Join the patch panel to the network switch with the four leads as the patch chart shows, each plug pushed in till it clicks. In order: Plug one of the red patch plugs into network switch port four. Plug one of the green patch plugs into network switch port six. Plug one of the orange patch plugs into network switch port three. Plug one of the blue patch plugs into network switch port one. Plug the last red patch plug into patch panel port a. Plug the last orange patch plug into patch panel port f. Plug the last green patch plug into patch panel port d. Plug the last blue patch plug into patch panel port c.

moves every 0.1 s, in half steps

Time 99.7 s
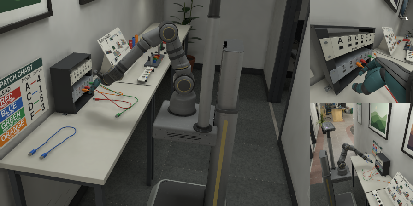C527 R416671618434574490485500599015t512520604i513559605m505537562e515589606

R433522378498456503500
R433522378498456503500
R435522379499456504500
R433520378499454504500
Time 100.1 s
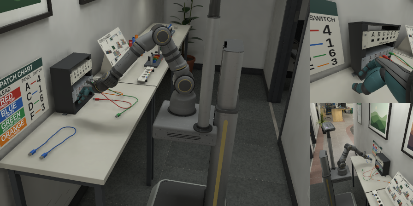C527 R405675597437573473461500592015t512520604i513559605m505537562e506593604

R433520378496454505500
R430520379496454505500
R432520380496456505500
R430520379498456503500
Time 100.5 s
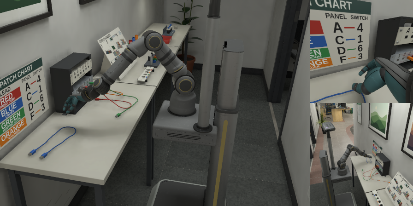C527 R394679576445572457438500579015t512520604i513559605m505537562e497599601

R432520380498456503500
R430520379498456503500
R430520379496456505500
R432524380495454503500e441582471
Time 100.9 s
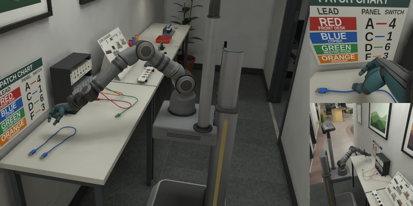C527 R383683555457570443420500560015t512520604i513559605m505537562e487609597

R434532389496454502500e445592469
R449546413496458502500e451592474
R463556440496466505500e461586482
R478544470498478503500e475560490
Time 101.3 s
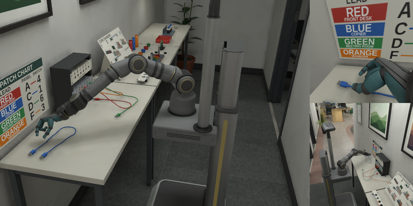C527 R376691540471569434409500540015t512520604i513559605m505537562e479623592

hold
hold
hold
hold
hold
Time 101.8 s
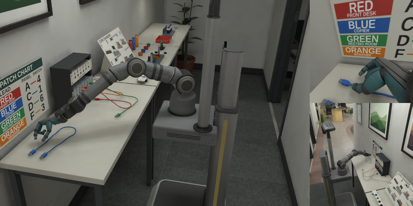C527 R375692539473569433407500538015t512520604i513559605m505537562e477628591

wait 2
R492510484499500502500
R485520465499498502500
R480530448
R477534449
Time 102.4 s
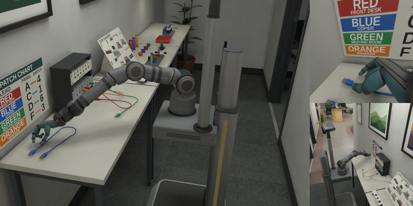C527 R373695534472568432407499537015t512520604i513559605m505537562e475634590

R480536461498500499500
R485536473
R492526484
R495514493
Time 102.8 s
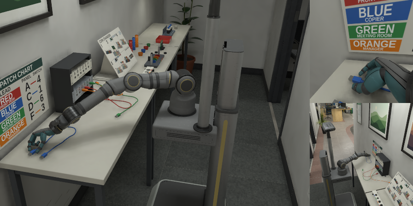C527 R370701528473568432407500537015t512520604i513559605m505537562e473647589

hold
hold
hold
Rt499501500
Rt499505500i500496500
